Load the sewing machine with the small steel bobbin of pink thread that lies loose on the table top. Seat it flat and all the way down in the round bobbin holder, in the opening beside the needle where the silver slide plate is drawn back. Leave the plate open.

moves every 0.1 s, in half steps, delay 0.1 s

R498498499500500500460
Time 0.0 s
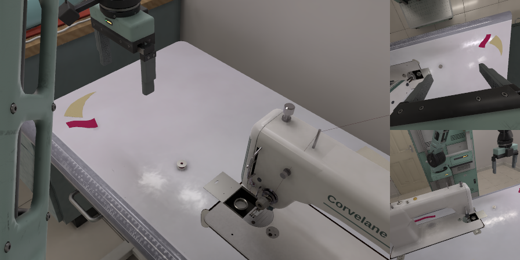C543 R474604396500600500428500570110e470507319

R510506497499492502460
R526516493497480501460
R541532488494464504500
R544544485488448508460
R545552483481438510468
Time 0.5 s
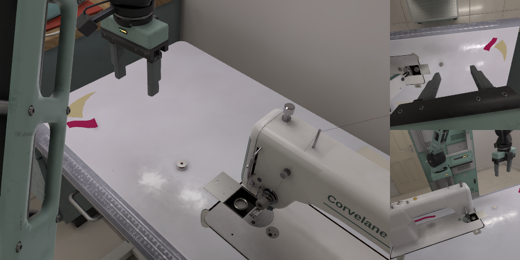C543 R480608394498600497417500556070e473509320

R541552484475434509500
R534550485471434508500
R529548486470436505500
R527548485468436500500
R530548484467436498500
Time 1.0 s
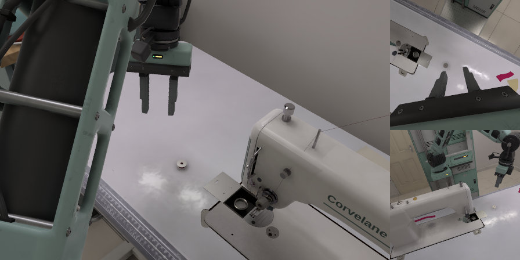C543 R489621391499596472400500502038e483521332

R529548486464438492500
R530548488464438488500
R529550492465440484500
R529550492469444481500
R526552493473450481500
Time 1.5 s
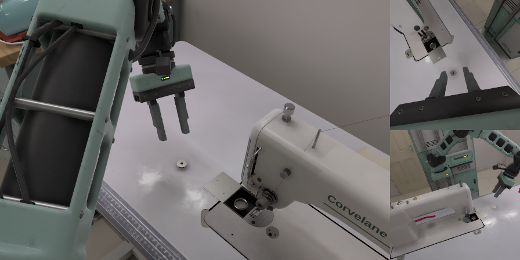C543 R498634388528582451413500450038e480537344

R521550495479458483500
R516546498486470486500
R507540498493484491500
R503528499
hold
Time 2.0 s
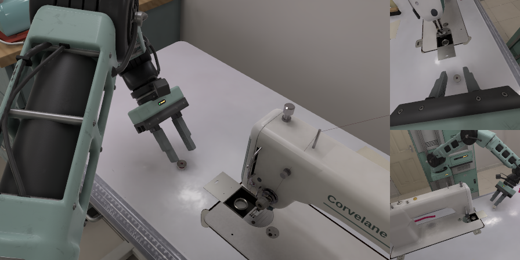C543 R502646387551570450430500428038e473549351

hold
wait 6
R499498497
R499496497
hold
hold
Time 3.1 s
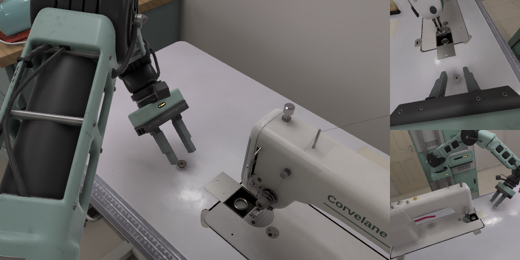C543 R502647387551570451430500428038e473550351

hold
R498510499
R498520499
R499524497
R500520500
R500512500
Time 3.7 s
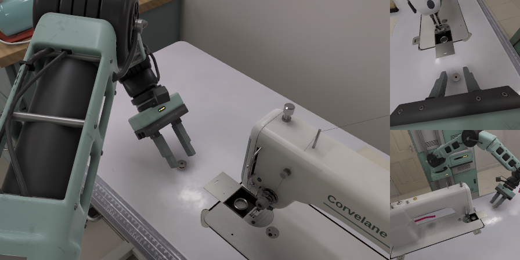C543 R502651387551570450430500428038e473553352

R498504499
hold
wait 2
R499498497500500500478
hold
hold
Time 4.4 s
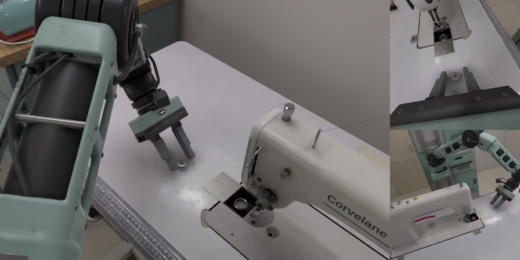C543 R502652387551570450430500428038e473554352

hold
hold
hold
R500498500500500500495
hold
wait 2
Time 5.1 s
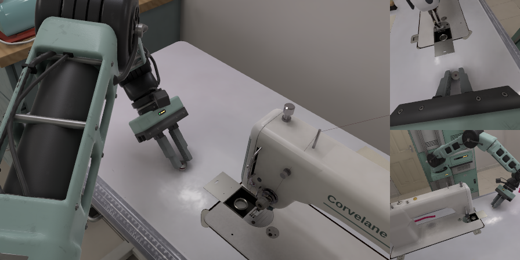C543 R502652387551570450430500428019e473554352

R504482495
R513468490
R537468476
R561482459
R576496448
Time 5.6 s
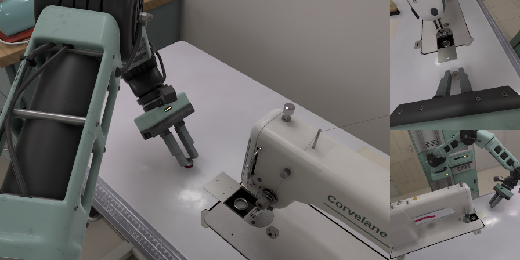C543 R507647384551570451430500428019e475549351

R577502446
R575506446
R571508446502500501500
R558508452
R548510461500500500500
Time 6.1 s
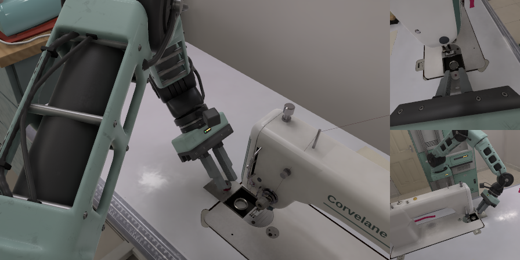C543 R526649371551571451430500428019e484542346

R532514472
R520514482
R508508490
hold
hold
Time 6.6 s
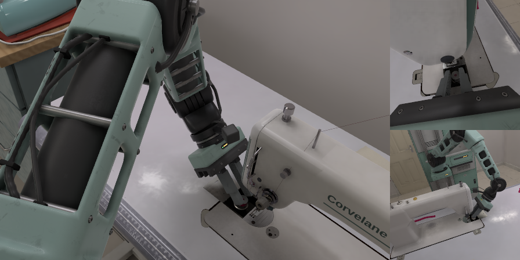C543 R532652365550571451430500428019e489542345

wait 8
R497502501
R497506501
R497508501
R498508499
R498508499
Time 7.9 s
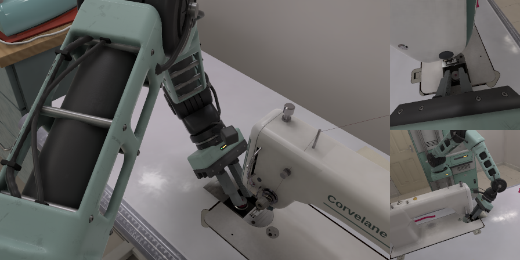C543 R532653366550571451430500428019e489543345

R498510499
R498508499
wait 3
R498498499500500500511
hold
hold
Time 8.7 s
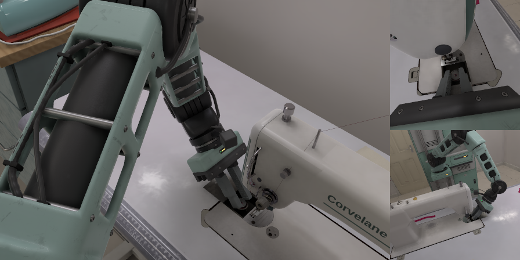C543 R532655366551571451430500428019e489545346

hold
hold
hold
R497490501
R491476507
R480460518
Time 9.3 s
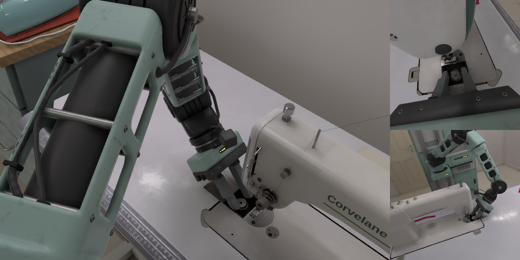C543 R532655366550571451430500428030e488545346

R467450530
R459446538
R454448540
R457452539
R461460534
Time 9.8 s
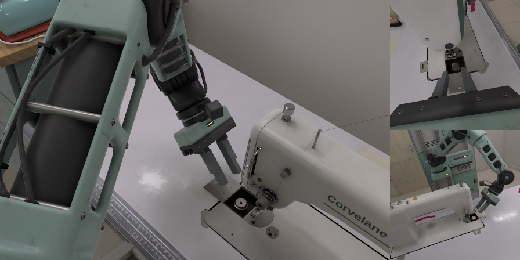C543 R524644374551571451430500428030e484540345

R468470526
R477478521
R484486513
hold
hold
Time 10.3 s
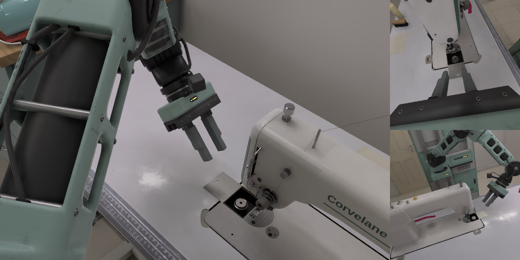C543 R517637380551571451430500428030e480539345

hold
hold
hold
hold
hold
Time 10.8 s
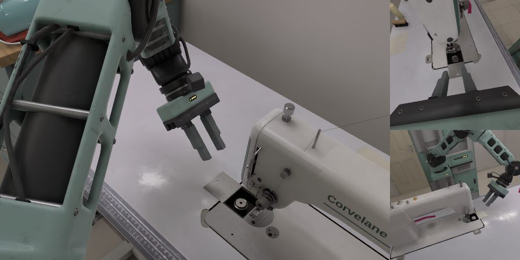C543 R517637380551571451430500428030e480539345

hold
hold
hold
hold
hold
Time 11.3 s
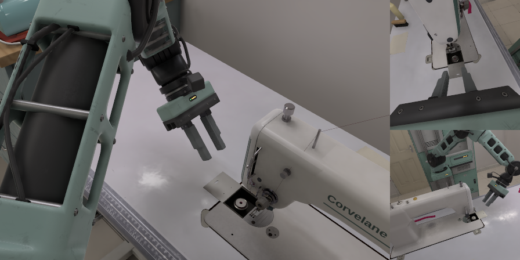C543 R517637380551571451430500428030e480539345

done
